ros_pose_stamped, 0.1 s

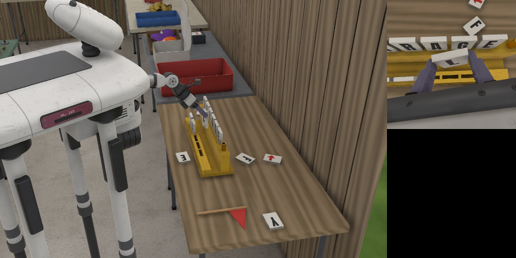R 764 181 218, 53 -36 -77, -38 -91 16, 55. Base. Camera -350 -1081 1120, 55 66 -51, 76 -65 -2
pose: {position: {x: 0.7640, y: 0.1807, z: 0.2181}, orientation: {x: 0.927, y: -0.160, z: 0.309, w: 0.142}}
gripper: {position: 0.0549}
base: {forward: 0.0000, left: 0.0000, turn_left: 0.000}

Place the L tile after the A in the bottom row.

pose: {position: {x: 0.7646, y: 0.2169, z: 0.1740}, orientation: {x: 0.912, y: -0.214, z: 0.337, w: 0.097}}
gripper: {position: 0.0449}
base: {forward: 0.0001, left: 0.0000, turn_left: 0.000}
